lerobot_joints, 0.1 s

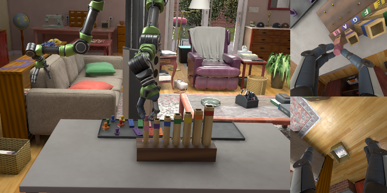R joints 55 12 79 -35 -112 -63, 275 -599 115, 0 0 -100, 100 0 0, 126, tips 0 -75 146, 12 74 147, -12 74 147. L joints 24 42 48 -32 -73 -114, 656 526 207, 0 -7 -100, 9 99 -7, 14, tips 0 14 144, 12 -19 146, -12 -14 145. Torso joints 786. Base. Camera 1790 1198 722, -81 -49 -31, -53 85 3
{"right_j1.pos": 55.2, "right_j2.pos": 12.4, "right_j3.pos": 78.6, "right_j4.pos": -34.8, "right_j5.pos": -112.4, "right_j6.pos": -62.6, "right_grip.pos": 100, "right_thumb_x.pos": 0.0, "right_thumb_y.pos": -74.8, "right_thumb_z.pos": 145.6, "right_index_x.pos": 11.5, "right_index_y.pos": 73.6, "right_index_z.pos": 146.7, "right_middle_x.pos": -11.5, "right_middle_y.pos": 73.6, "right_middle_z.pos": 146.7, "left_j1.pos": 23.9, "left_j2.pos": 41.7, "left_j3.pos": 48.3, "left_j4.pos": -32.1, "left_j5.pos": -73.5, "left_j6.pos": -114.0, "left_grip.pos": 11, "left_thumb_x.pos": 0.0, "left_thumb_y.pos": 14.3, "left_thumb_z.pos": 143.7, "left_index_x.pos": 11.5, "left_index_y.pos": -19.3, "left_index_z.pos": 145.7, "left_middle_x.pos": -11.5, "left_middle_y.pos": -14.0, "left_middle_z.pos": 145.3, "t1.pos": 786.1, "forward.pos": 0.0, "left.pos": 0.0, "turn_left.pos": 0.0}

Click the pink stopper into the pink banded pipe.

{"right_j1.pos": 55.3, "right_j2.pos": 12.4, "right_j3.pos": 78.6, "right_j4.pos": -34.7, "right_j5.pos": -112.3, "right_j6.pos": -62.7, "right_grip.pos": 100, "right_thumb_x.pos": 0.0, "right_thumb_y.pos": -74.8, "right_thumb_z.pos": 145.6, "right_index_x.pos": 11.5, "right_index_y.pos": 73.6, "right_index_z.pos": 146.8, "right_middle_x.pos": -11.5, "right_middle_y.pos": 73.6, "right_middle_z.pos": 146.8, "left_j1.pos": 22.9, "left_j2.pos": 36.0, "left_j3.pos": 65.8, "left_j4.pos": -31.2, "left_j5.pos": -83.7, "left_j6.pos": -119.5, "left_grip.pos": 21, "left_thumb_x.pos": 0.0, "left_thumb_y.pos": 21.2, "left_thumb_z.pos": 144.4, "left_index_x.pos": 11.5, "left_index_y.pos": -22.4, "left_index_z.pos": 146.7, "left_middle_x.pos": -11.5, "left_middle_y.pos": -21.0, "left_middle_z.pos": 146.3, "t1.pos": 786.2, "forward.pos": 0.0, "left.pos": 0.0, "turn_left.pos": 0.0}
